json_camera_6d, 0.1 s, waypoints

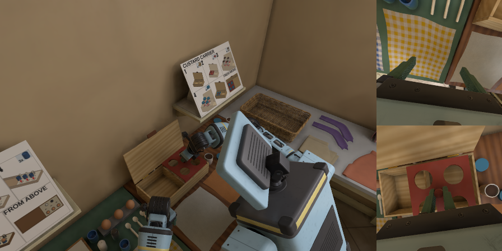R -21 177 1277, -36 49 79, 62 -51 60, 19. L -104 452 999, 0 76 65, 67 -48 57, 110. Base. Camera 1141, 0 -76 -65
{"right": {"position": [-0.021, 0.177, 1.277], "rotation": [-0.696, -0.706, 0.127, 0.623, -0.507, 0.596], "gripper": 0.019}, "left": {"position": [-0.104, 0.452, 0.999], "rotation": [-0.745, -0.433, 0.507, 0.667, -0.483, 0.568], "gripper": 0.110}, "base": [0.000, 0.000, 0.000]}

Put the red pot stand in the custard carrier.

{"right": {"position": [-0.020, 0.177, 1.277], "rotation": [-0.690, -0.712, 0.130, 0.629, -0.502, 0.594], "gripper": 0.000}, "left": {"position": [-0.103, 0.452, 0.999], "rotation": [-0.745, -0.434, 0.507, 0.667, -0.482, 0.568], "gripper": 0.110}, "base": [0.000, 0.017, 0.000]}
